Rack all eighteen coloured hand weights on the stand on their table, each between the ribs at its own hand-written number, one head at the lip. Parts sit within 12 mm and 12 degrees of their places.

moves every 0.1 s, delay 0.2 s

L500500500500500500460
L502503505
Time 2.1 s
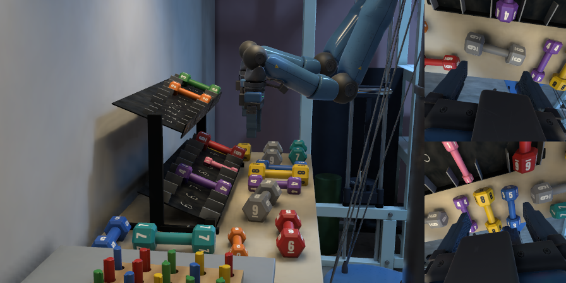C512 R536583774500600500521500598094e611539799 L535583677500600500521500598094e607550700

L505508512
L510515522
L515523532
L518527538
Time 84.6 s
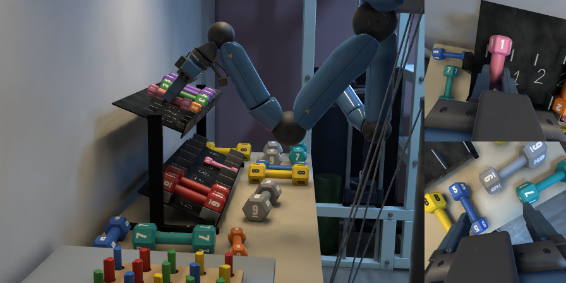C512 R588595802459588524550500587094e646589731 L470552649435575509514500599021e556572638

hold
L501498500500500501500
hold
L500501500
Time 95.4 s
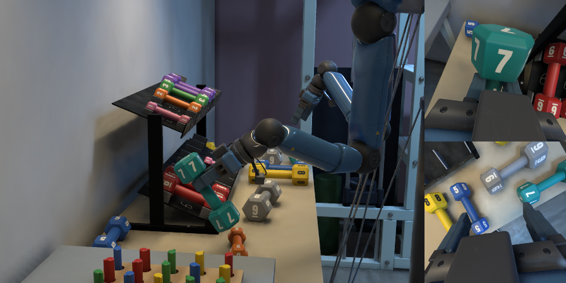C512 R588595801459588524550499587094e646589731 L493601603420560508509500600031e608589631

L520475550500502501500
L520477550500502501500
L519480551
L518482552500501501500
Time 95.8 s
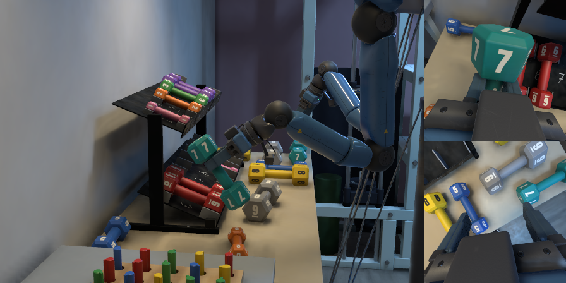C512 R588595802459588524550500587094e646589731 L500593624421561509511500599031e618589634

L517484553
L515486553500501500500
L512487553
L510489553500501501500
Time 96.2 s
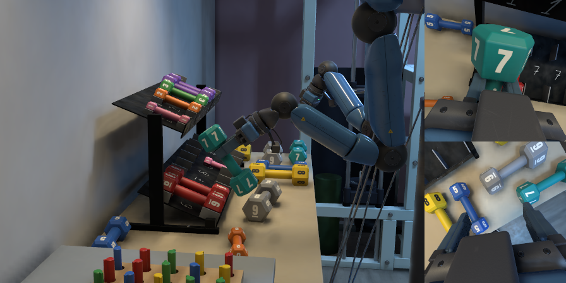C512 R588595802459588524550500587094e646589731 L507591646421561509512500599031e626588630

L507492553500502502500
L505495552
L502497546
L499498539500501501500
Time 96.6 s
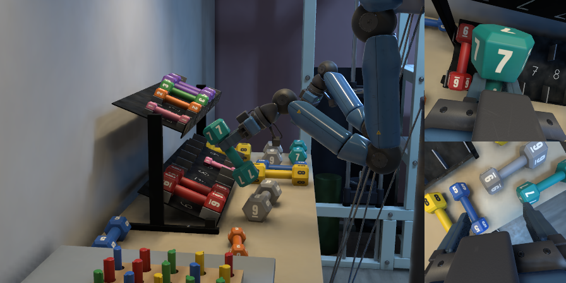C512 R588595802459588524550500587094e646589731 L509591670420560510513500599031e620589627

L498498527
L499496517
L501493507500501500500
hold
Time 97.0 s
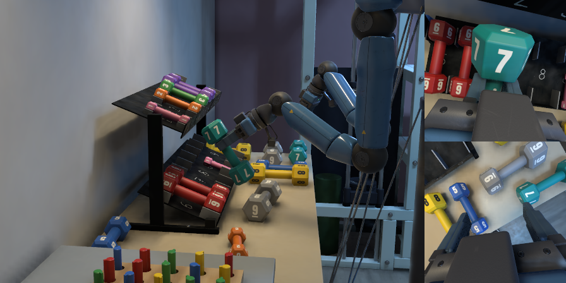C512 R588595802459588524550500587094e646589731 L507595686420559511514500599031e612589630

hold
hold
hold
hold
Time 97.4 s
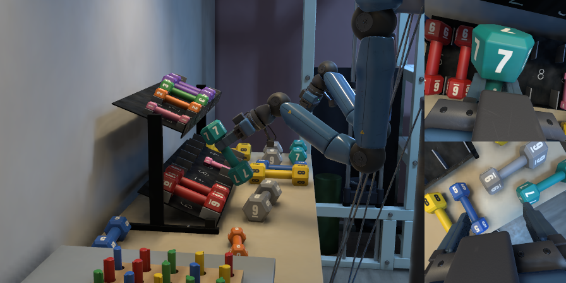C512 R588595802459588524550500587094e646589731 L507595686420559512515500599031e611589631

L504489500
L505487500
hold
L505488499
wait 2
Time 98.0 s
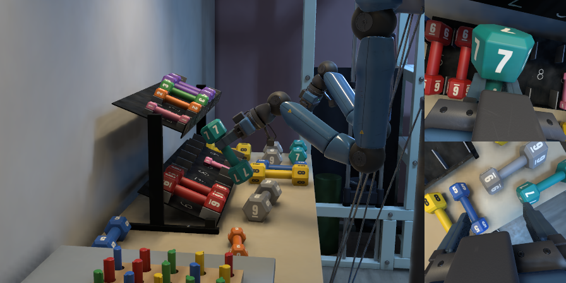C512 R588595802459588524550500587094e646589731 L507594687420559512515500599031e611589632

L503491500
L498494501
L492497502
L485501502
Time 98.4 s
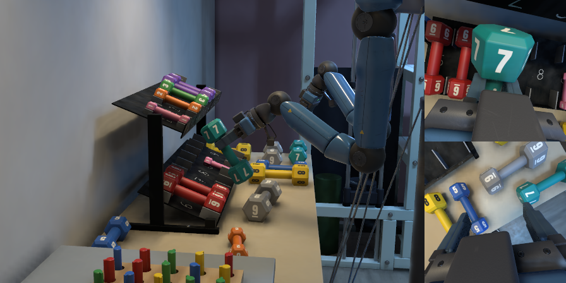C512 R588595802459588524550500587094e646589731 L507594686420559512515500599031e611589632

L480505503500500499500
L479509504500500498500
L480510504500500496500
L483511503499500493500
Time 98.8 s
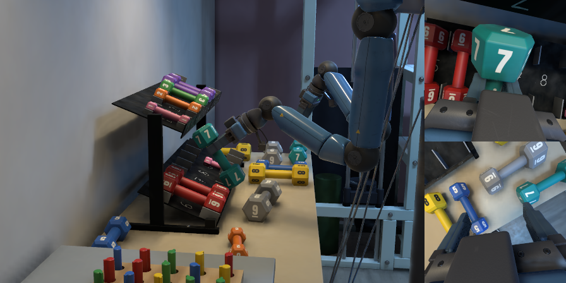C512 R588595802459588524550500587094e646589731 L499599688420559512515500599031e607589635

L487510503499500491500
L491508502499500489500
L494507501498500488500
L494508501499500490500
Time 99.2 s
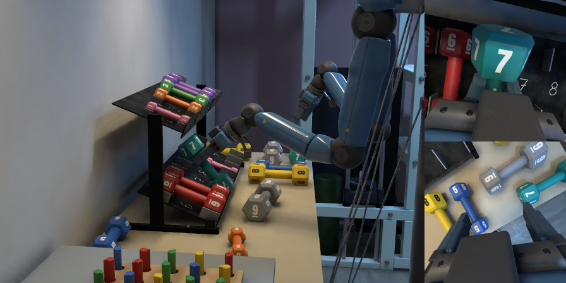C512 R588595802459588524550500587094e646589731 L489608689426567511515500599031e598588640

L494509501499500491500
L494508501499499493500
L496506501499500494500
L498503501499500494500
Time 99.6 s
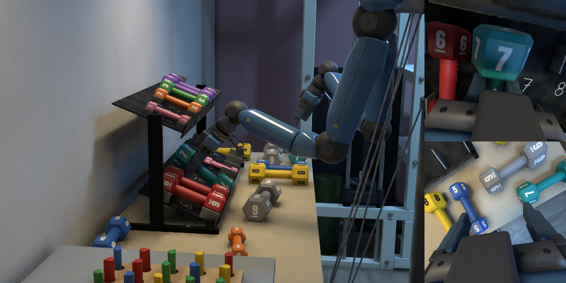C512 R588595802459588524550500587094e646589731 L485615690441580509515500599031e588586645

L499501500500499496500
L499499500500500498500
L499498501500500499500
L499497501500500500500
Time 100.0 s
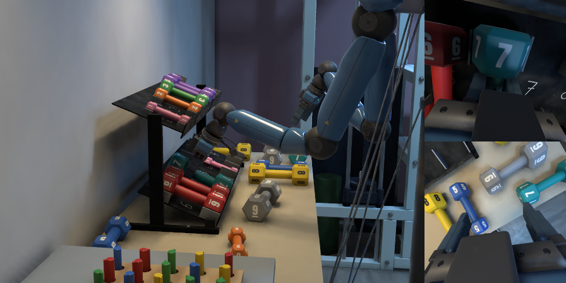C512 R588595802459588524550500587094e646589731 L483620690451587507514500599031e581583648

L500497500500500500500
L500496500
L501495500
hold
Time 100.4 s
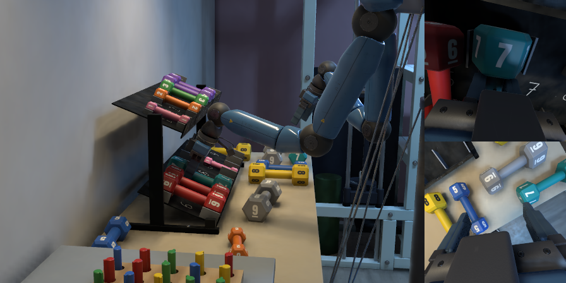C512 R588595802459588524550500587094e646589731 L482622690456590506515500599031e578582649

hold
L499503500501500503517
hold
hold
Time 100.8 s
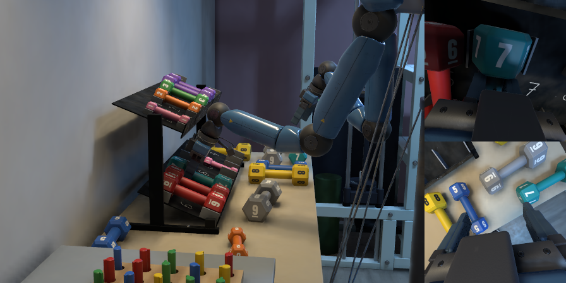C512 R588595802459588524550500587094e646589731 L482622690456590506515500599031e578582649

L499503500
hold
hold
hold
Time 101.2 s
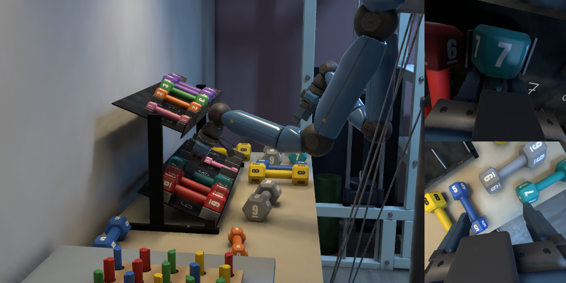C512 R589595802458588524550500587094e646589731 L482622690455589507514500599048e578582649

hold
L503497499
L506490498
L510482498
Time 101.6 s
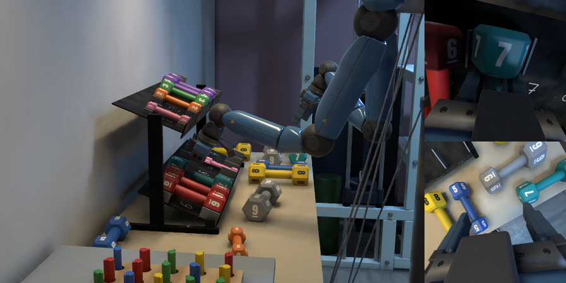C512 R589595802458588524550500587094e646589731 L482622690454588507514500599048e579582649

L513478497
L514484495500498500500
L515493491499495500503
L517498484499491500500
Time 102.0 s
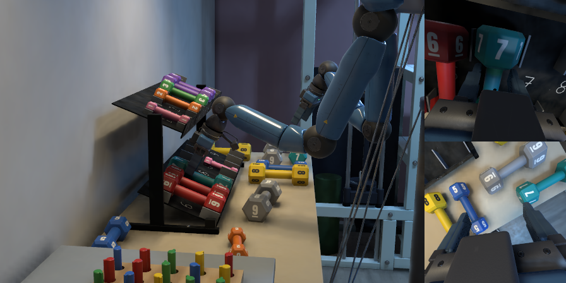C512 R589595802458588524550500587094e646589731 L485615690454588508515499599048e580583648

L521500478500487500500
L522500473500484500500
L521500469500482500500
L518499468500482500500
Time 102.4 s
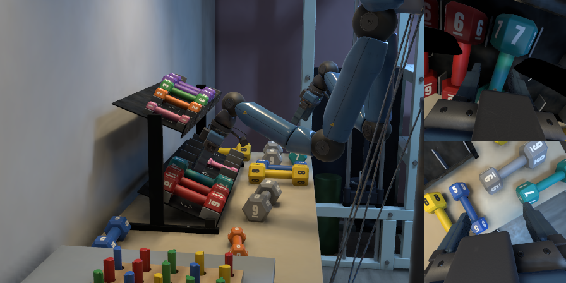C512 R588595802458588524550500587094e646589731 L493612683453588501502500600051e587585645

L516498468499482500500
L514498467499482499500
L511497467500482499500
L509497466501482499500
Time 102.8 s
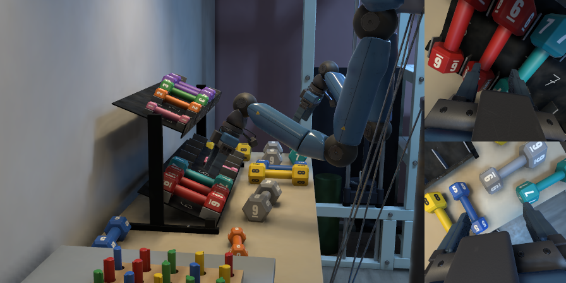C512 R589595802458588524550500587094e646589731 L501612669454588488474500597051e594588641

L508497466501483498500
L507498466500483498500
L506499466500482498500
L506500466501482498500
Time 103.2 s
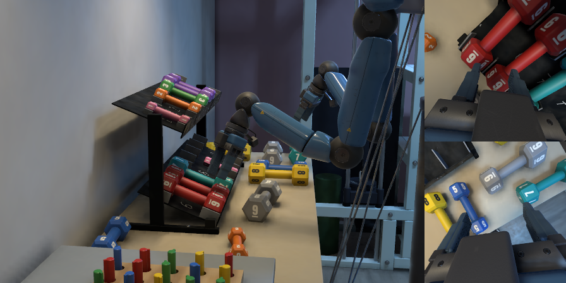C512 R589595802458588524550500587094e646589731 L506611654460589478449499586051e597588638

L505501466501482499500
L506503466501482499500
L507505466501482498500
L507507467501483499500
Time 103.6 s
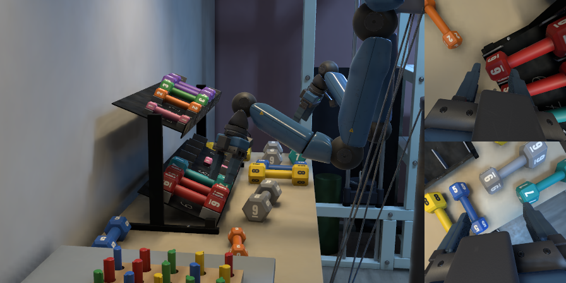C512 R589595802458588524550500587094e646589731 L508611639470590469428500569051e597588636

L507509467502483499500
L508512468502482499500
L509512468501482499500
L510513468501482499500
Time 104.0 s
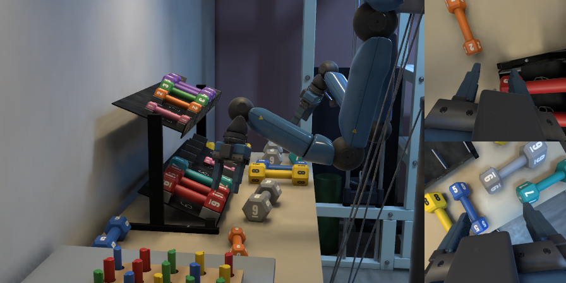C512 R589595802458588524550500587094e646589731 L511614624481592465412500547051e597588634

L510513469501483500500
L510512470501483500500
L509510473501484500500
L506507479501488500500
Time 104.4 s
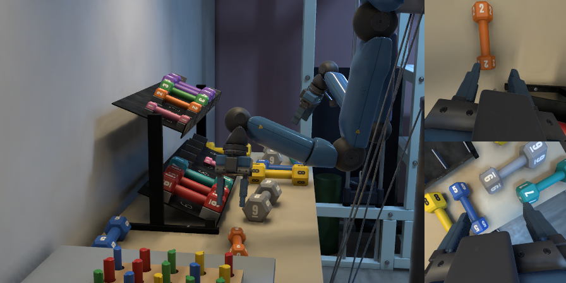C512 R589595802458588524550500587094e646589731 L515620610492593464402500521051e597588632

L503504486501493500500
L501501493500496500500
L500500498500499500500
hold
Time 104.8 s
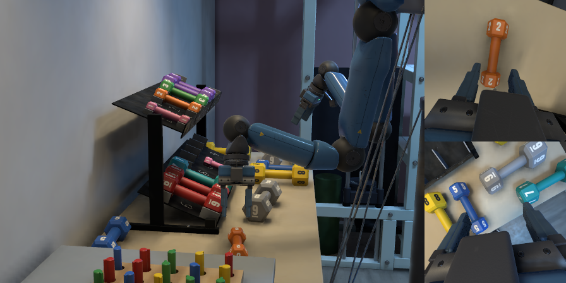C512 R589595802458588524550500587094e646589731 L518624600499594465400500503051e596588630

hold
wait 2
L500501500
L499503500
hold
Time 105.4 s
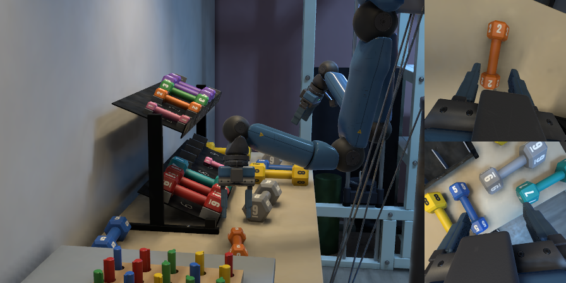C512 R589595802458588524550500587094e646589731 L518624600499594465400500502051e596588630

hold
hold
L501506498
L502513495
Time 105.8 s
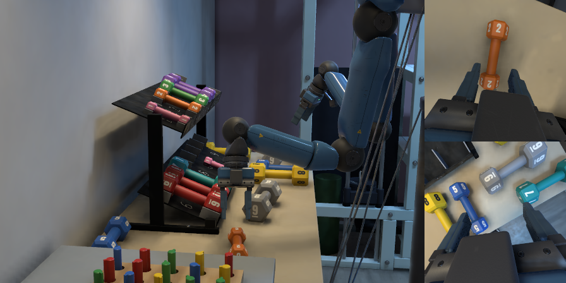C512 R589595802458588524550500587094e646589731 L518625600499594465400500502051e596588630

L502522491500499500500
L502528489
L502527489
L501523491
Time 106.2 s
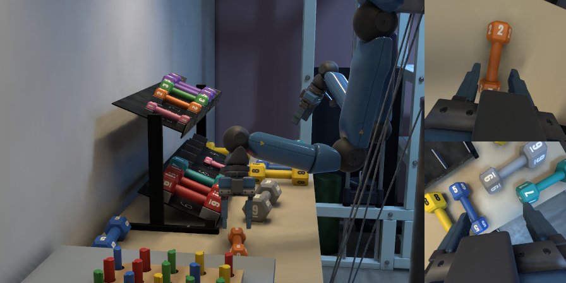C512 R589595802458588524550500587094e646589731 L519632597500594465400500501051e597588630

L500518493500500500500
L500513495
L500506497
hold
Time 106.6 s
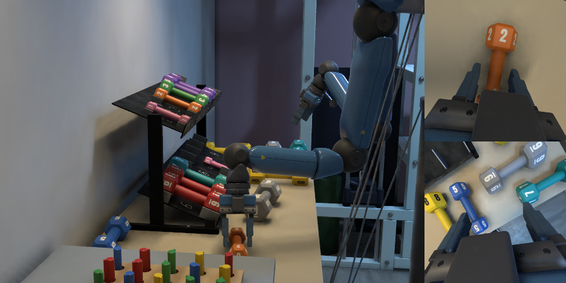C512 R589595802458588524550500587094e646589731 L519642593500594465400500501051e597588630

hold
L500500501500500500460
L500500500500500500460
L500500500500500500460
L500499500500500500460
